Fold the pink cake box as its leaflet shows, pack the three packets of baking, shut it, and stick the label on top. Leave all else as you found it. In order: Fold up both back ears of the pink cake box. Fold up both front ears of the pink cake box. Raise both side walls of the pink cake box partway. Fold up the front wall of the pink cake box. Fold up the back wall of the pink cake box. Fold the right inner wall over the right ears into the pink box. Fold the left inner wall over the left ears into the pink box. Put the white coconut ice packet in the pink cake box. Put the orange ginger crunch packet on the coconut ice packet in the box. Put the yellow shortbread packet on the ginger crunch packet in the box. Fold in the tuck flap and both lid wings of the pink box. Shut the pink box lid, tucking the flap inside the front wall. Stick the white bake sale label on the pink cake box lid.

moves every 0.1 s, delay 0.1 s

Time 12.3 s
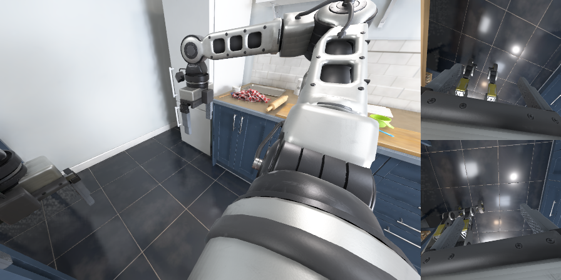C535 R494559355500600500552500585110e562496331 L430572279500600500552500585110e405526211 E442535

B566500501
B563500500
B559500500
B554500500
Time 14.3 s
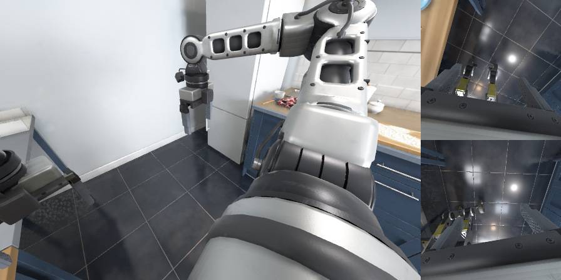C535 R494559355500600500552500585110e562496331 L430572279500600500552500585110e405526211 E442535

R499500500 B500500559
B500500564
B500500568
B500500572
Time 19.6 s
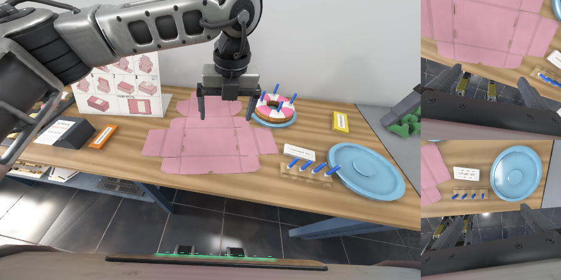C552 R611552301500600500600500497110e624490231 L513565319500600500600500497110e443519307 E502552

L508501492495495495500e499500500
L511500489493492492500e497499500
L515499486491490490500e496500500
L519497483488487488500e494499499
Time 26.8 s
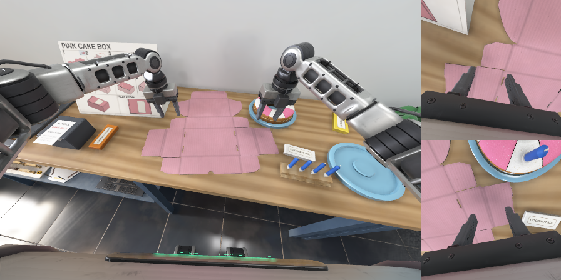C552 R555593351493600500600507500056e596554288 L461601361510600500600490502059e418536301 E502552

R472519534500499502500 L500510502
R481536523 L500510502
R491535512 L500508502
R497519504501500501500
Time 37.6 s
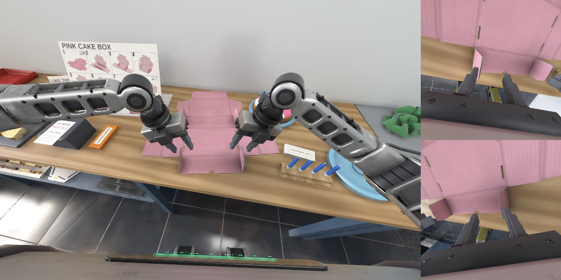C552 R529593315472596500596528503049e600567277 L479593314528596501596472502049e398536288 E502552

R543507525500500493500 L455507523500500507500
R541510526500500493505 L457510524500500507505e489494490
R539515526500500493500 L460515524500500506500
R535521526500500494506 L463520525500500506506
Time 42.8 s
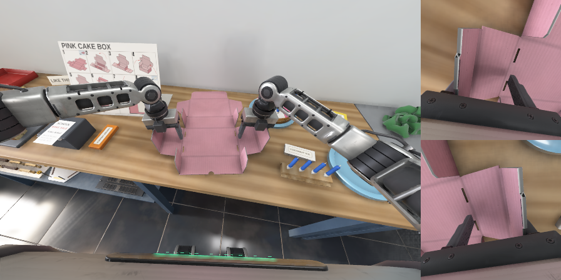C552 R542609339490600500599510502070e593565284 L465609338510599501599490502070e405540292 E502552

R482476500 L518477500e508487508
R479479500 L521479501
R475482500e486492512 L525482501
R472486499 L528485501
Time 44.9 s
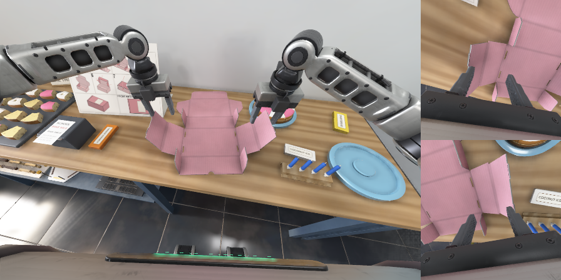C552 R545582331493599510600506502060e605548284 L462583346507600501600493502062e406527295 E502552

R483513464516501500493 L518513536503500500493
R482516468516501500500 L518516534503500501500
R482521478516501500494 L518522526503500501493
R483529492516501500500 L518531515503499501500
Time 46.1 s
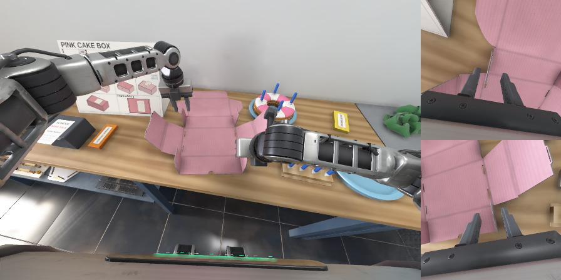C552 R533597314495585552600505501038e606562275 L474597365505600508600495502035e427533304 E502552

R500515502e501504492 L500517501
R500507501e501501497 L500507501
R500503500
L500500500
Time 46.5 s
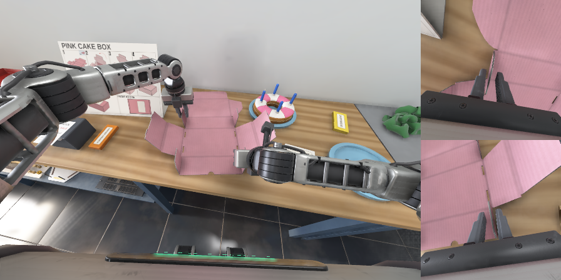C552 R532605315495580560600505502020e607565271 L474606365505600507600495501019e429538305 E502552

R500500499500500500480 L500500500501500500480
hold
R500500501499500500500 L500500499501499500500
R500499504492500499500 L500498497508499502500
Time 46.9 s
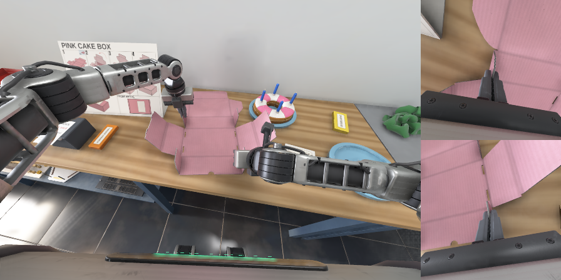C552 R532605314495580560600505502002e607565271 L474605365505600507600495501002e429538304 E502552

R500498507485500499500 L501496494516500504500
R500498509481500498500 L501496492519500505500
R500498509480500498500 L501497492519499504500
R499499509480501499500 L501498492519499504500
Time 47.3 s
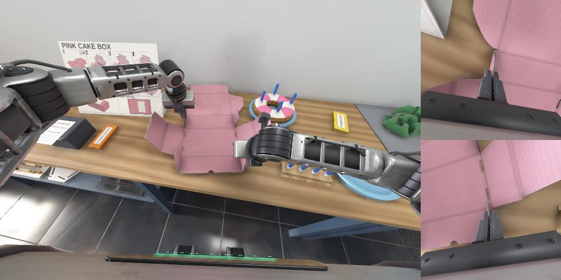C552 R532604317496590544600504502002e604563276 L475604363500596526600500502002e422536303 E502552

R499499509481501499500 L501499492519500504500
R499500509481500498500 L502499491519499504500e494501497
R499500509481500498500 L502500491519498504500e499503499
R499501509480500499500 L502501491519498504500
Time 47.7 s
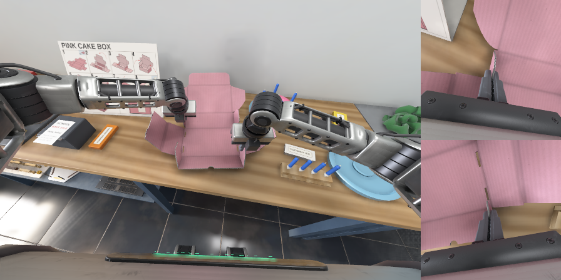C552 R532603321498599517600502501002e599560283 L475603359494585553600505504002e417536300 E502552

R500502509480500499500 L502502491519498504500
R499503509481500499500 L502503492519498504500
R499503508483500499500e481490515 L502503492518498503500
R500502505489500499500 L501503495511499502500
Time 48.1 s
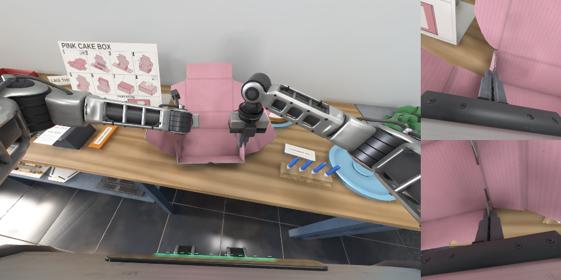C552 R532604324499599487600501501002e590558290 L476603355487566574599508510002e418540300 E502552

hold
hold
hold
hold
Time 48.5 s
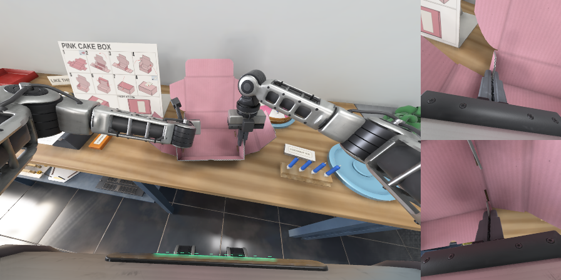C552 R532604326500598478600500502002e587556292 L476603354485558580599509512002e419543300 E502552

hold
R500499501500500500524 L500501499500500500524
R500497502500499500530 L501498498498501500528
R500492501501494500500e501490504 L503489494493502500500
R500487500502489500505e503483506 L506480491487505500506
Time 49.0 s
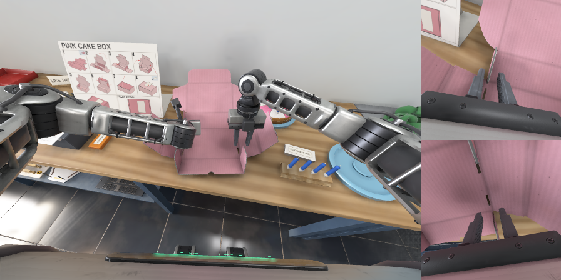C552 R532604326500598478600500502032e587556292 L477603353485559580599509512030e419543300 E502552

R501485501502487500500e503483506 L508482491486509502500
R501485501502487500507e503484505 L509488493489512503505
R500485500503487500500e503487503 L508494495491514505500
R499485499503487501506e503489502 L508495496492515505505
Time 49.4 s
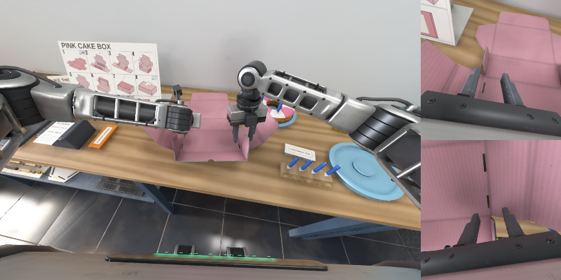C552 R532598326504598481598500519044e588548294 L480596350493571570599512498041e416535300 E502552

R498487499502487501500e502487503 L507496496492516505500
R497489498502487500508e501484504 L506498496492516506507
R496491496503487500500e500488503 L505500496493515506500
R495493495503487500508e500492502 L505501496493515505508
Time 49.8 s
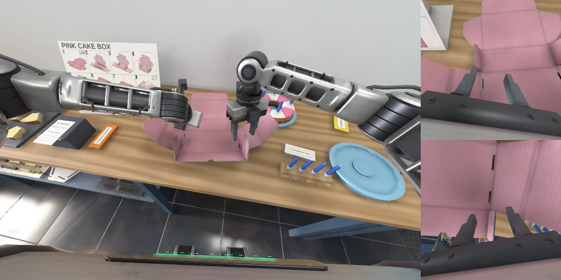C552 R531592326506599486592500538058e589543296 L483594348502579561595518474053e414530300 E502552

R493495494502487500500e498496502 L503503496492515505500
R490495493502487501509 L502504497492516506508
R489496492503487501500 L501507496493516506500
R490497491503487500508e498499501 L500508496493516505507e501494500
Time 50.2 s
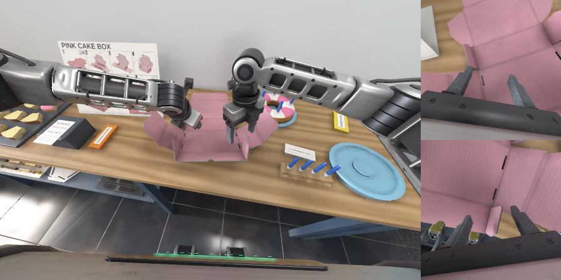C552 R528590323508599491583498555075e589541296 L484595346508586551584522451069e414526300 E502552

R489499490502486500500 L499509497492515505500
R489499491502486500507 L499509498493515506505
R489500491503487501500 L499510497493516506500
R490501492503487501506 L499509497492516506500
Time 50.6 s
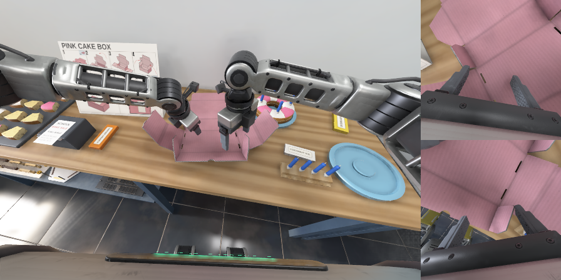C552 R524589319509600497570496571090e587540297 L484599345511591539569521431081e414525300 E502552

R490502492502487500500 L498509498492515506500
R491503493502487500504 L498509498493515505504
R492505494502487501500 L498510498493516505500
R492507494502487501503 L498509498493516506500
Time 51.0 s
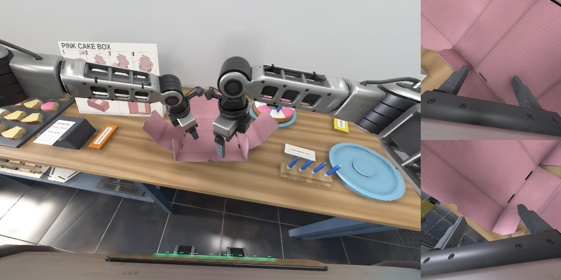C552 R519589316508600503555493583100e585541298 L484603344511596526549518415085e416525301 E502552

R492508495503487500500 L498509499492515506500
R493509495503487500500 L498509499492515506503
R494510496503487501500 L498509499493516506500e513502505
R494512497503487501500 L498509498493516505500
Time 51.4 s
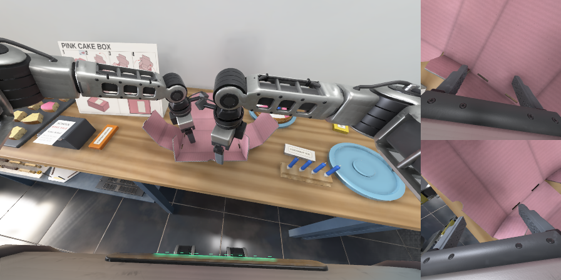C552 R516593313507599508538490592103e584542298 L483607343507599513527510404088e420527303 E502552

R495513497502487500500 L498509499493516505500
R494514497502487500500 L498510499493514505500
R495514498503487501500 L498513500496509504500
R495514498503487501500 L499518499499503502503
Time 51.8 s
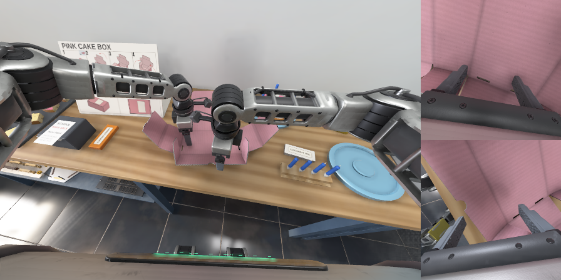C552 R514598312504599513520487597103e583544298 L482611343501600501504501400088e426529304 E502552

R495514498503487500500 L500519500
R495513498502488500500 L500516500
R497509499501492500500 L500512500
hold
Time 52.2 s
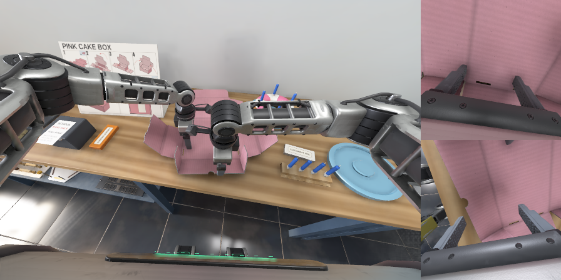C551 R511604312501599517501483599103e583547298 L482617343500600501502501400091e428533305 E502552

hold
hold
hold
hold
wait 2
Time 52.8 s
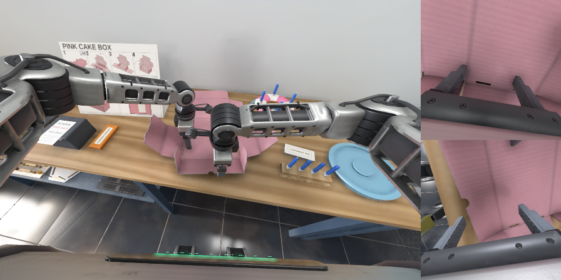C551 R511605311500598517498483598103e583547298 L482617343499600500502500400091e428533305 E502552

R501500503
hold
R500501502
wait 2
R500518499502500500500
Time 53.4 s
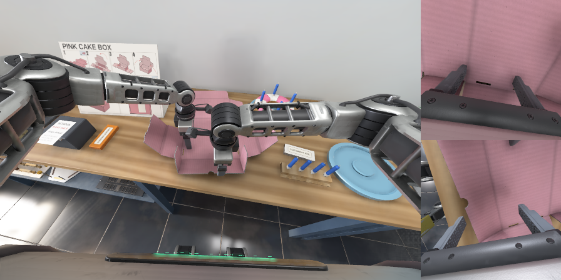C551 R511605312500598517498483598103e583547298 L482617343499600500502500400091e428533305 E502552

R500533498504500501500
R501524505503500501500
R501504515502500500500
R500489517502500500500
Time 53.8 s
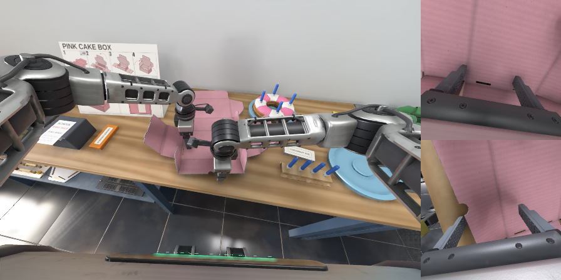C551 R511614312499598521498479598103e583552296 L482617343499600500502500400091e428533305 E502552

R499482514502500500500e499487505
R500481517e500486505
R500482520e499486505
R499486522499501500500e498490504
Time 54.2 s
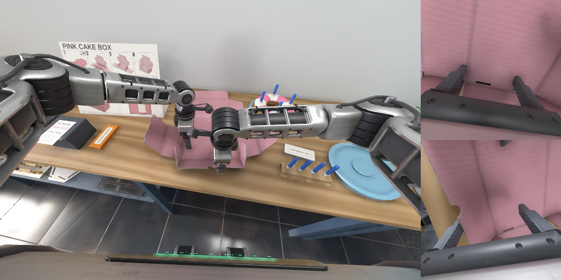C551 R511608317500597523498477597104e583547298 L482617343499600500502500400091e428533305 E502552

R499492523497501500500
R499502524492500500500
R500513523488500500500
R500526517486500500500
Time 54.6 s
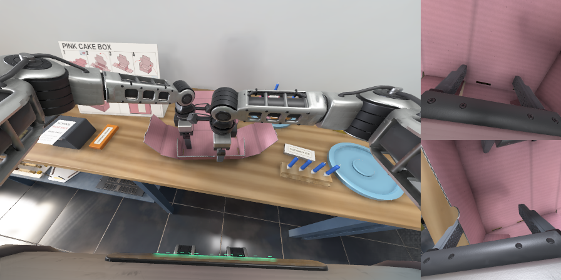C551 R511604326500599517498483598104e581544299 L482616343500600500502500400091e428533306 E502552

R500534510485501500500
R500532505486501500500
R500524503488500500500 L500509499
R500514502493500500500 L500495499501501500500e496492499
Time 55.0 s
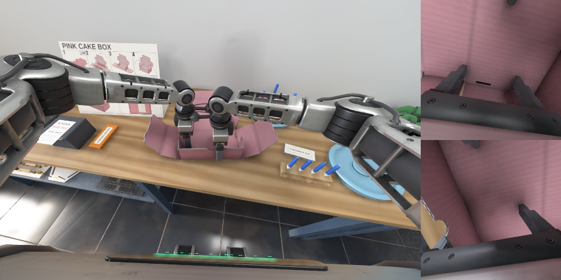C551 R511615330500600496499504600104e574550299 L482616343500600500502500400091e428533305 E502552

L500482502501501500506e496485500
L498480521504500500500e499487500
L498491537505500500505e509498502
L498499546506500500500e517505504
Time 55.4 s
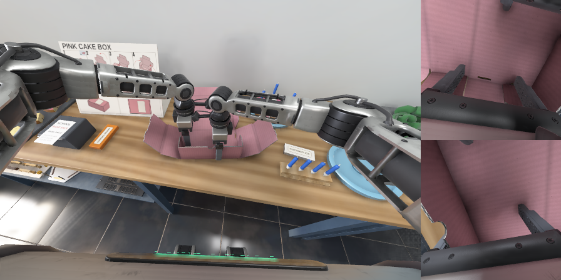C551 R511616331500600494499506600102e573550300 L481611346499600503501503400097e427529306 E502552

L496501544506500500500e517507504
L487502527506500500500e500501500
L479503509505500500500
L483502502
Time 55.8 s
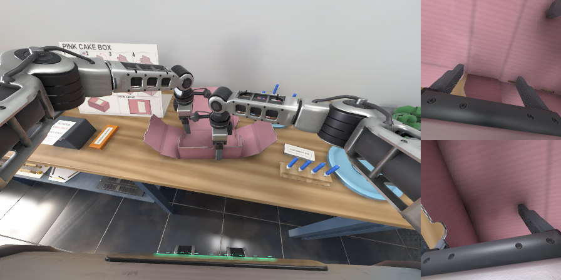C551 R511616331500600494499506600102e573550300 L477611361499599513501513401102e429531306 E502552

hold
hold
hold
L500502501
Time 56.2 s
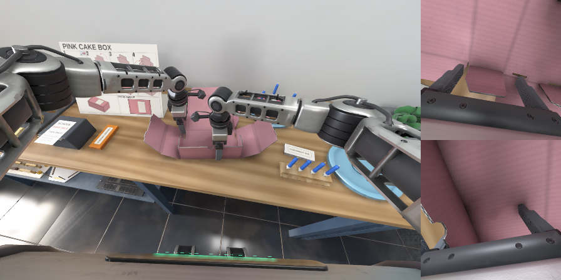C551 R511616331500600494499506600102e573550300 L475611361499599514501514401102e428530306 E502552

hold
L499501500500500500494
L499499498502500500500
L499494494502500500494
L499486487502500500500
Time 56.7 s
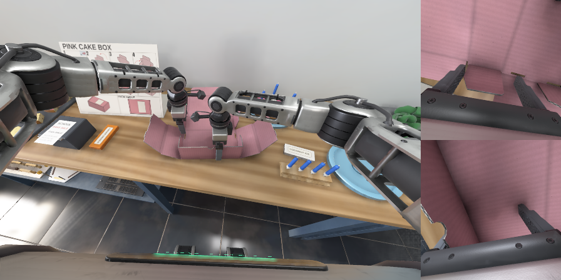C551 R511616331500600494499506600102e573550300 L474610360499599517501517401090e427529306 E502552

L500482481497500500494
L500482479490500500500
L501486477485500500489
L500489476484501500500
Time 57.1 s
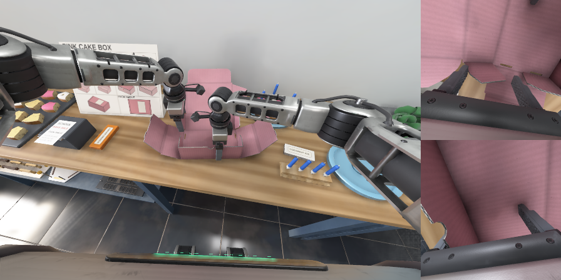C551 R511616331500600494499506600102e573550300 L474600353500599512502512401075e422524304 E502552

L500495474485501500491
L500500475489500500500e496497498
L500505477494500500496
L500509478499500500500
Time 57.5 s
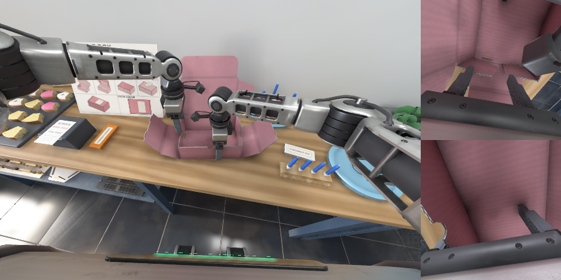C551 R511616331500600494499506600102e573550300 L475597343500600496501496400063e421522303 E502552

L500511483502500500495
L500510490503500500500
R501503500498499500508 L500509497502500500490
R501486502504499500500
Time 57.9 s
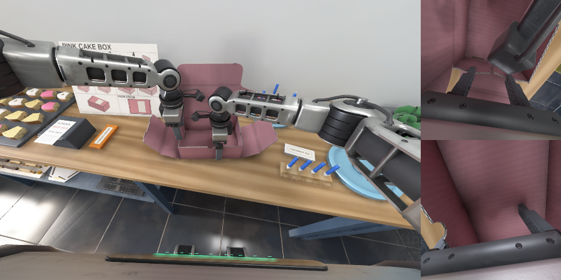C551 R511616331500600494499506600103e573550300 L475599337500600501501501400049e417521302 E502552

R501466504506500500500 L499508498
R499449501e506473506
R506452501500504502483
R518468502499510506500
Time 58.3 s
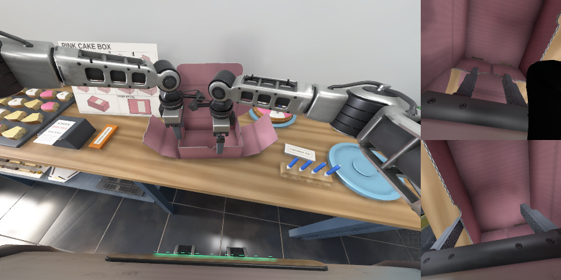C551 R512598331499600501501499600096e578541300 L475600337500600501501501400048e417521301 E502552

R527481503499515509480
R530485504498517509500
R529485504499517509483
R529485504499516509500
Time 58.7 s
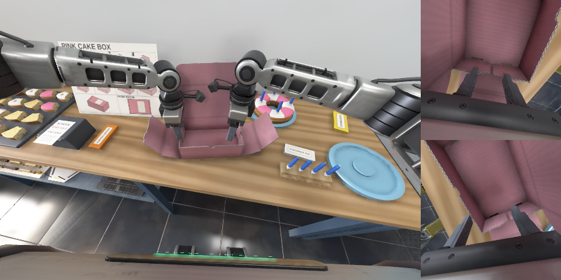C552 R522591332488599501521502598062e589540296 L475600337500600501501501400048e416521301 E502552

R530485504499516509483
R530484504499517509500
R529485505499517509486
R529487505500517509500e528494477
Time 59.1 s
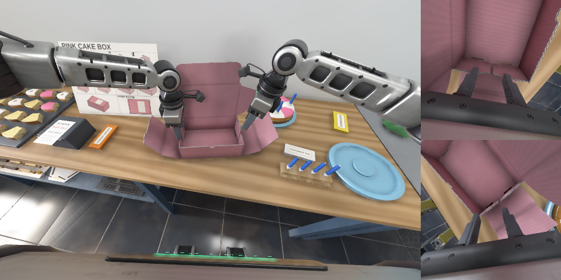C551 R535584334475597505544507590029e604540288 L475600337500600501501501400048e416521301 E502552

R530490506500516510491
R531494507499516510500
R531499507499517509496
R532503508499517509500
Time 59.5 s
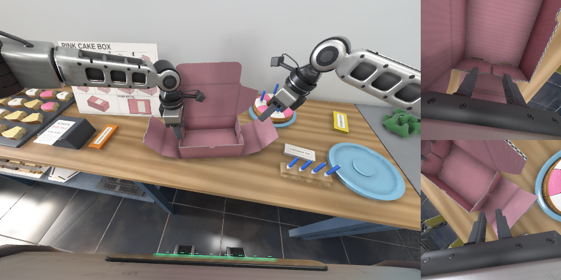C551 R548580336463592512563515576015e615538278 L475599337500600501501501400048e416521301 E502552

R532506509499516509497
R533507509500517509500
R529509508500517509500
R523512508500517509500
